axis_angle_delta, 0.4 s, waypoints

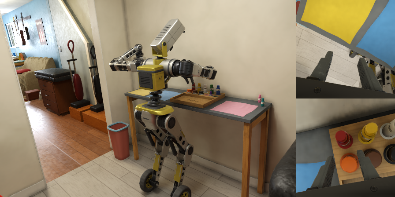R 465 46 118, 42 0 -91, -1 -100 0, 45. L 259 466 252, 0 0 -100, 25 -97 0, 50. Base. Camera -1152 -1114 598, 65 70 -29, 71 -70 -9

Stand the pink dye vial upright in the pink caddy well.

right position: -0.3 -8.0 0.3; rotation: -0.72 0.53 0.45 0.1
base: 0.0 0.0 0.0
